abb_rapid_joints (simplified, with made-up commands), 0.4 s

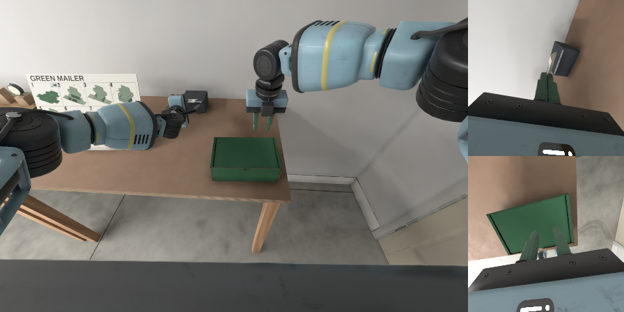R joints 124 11 -120 68 115 -71 49, 584 -85 186, 9 0 -100, -1 -100 0, 30. L joints 103 25 -117 68 -3 -42 27, 769 210 160, 98 1 -21, -21 -2 -98, 0. Torso joints 485. Base. Camera 129 0 545, 67 1 -75, 1 -100 0
T_ROB_R: MoveAbsJ [124.4,10.8,-120.4,67.8,114.8,-70.9,49.5], v10, fine, tool0;
T_ROB_R: g_MoveTo 30.0;
T_ROB_L: MoveAbsJ [102.5,25.1,-117.0,68.0,-2.7,-41.9,27.2], v10, fine, tool0;
T_ROB_L: g_MoveTo 0.0;
Set_torso [484.8];
Set_base [0.0,0.0,0.0];

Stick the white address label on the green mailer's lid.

T_ROB_R: MoveAbsJ [124.5,10.9,-120.4,68.0,114.8,-70.9,49.5], v40, fine, tool0;
T_ROB_L: MoveAbsJ [102.6,25.1,-117.0,68.1,-2.6,-42.0,27.2], v50, fine, tool0;
T_ROB_L: g_MoveTo 0.1;
Set_base [-17.2,-7.6,0.7];
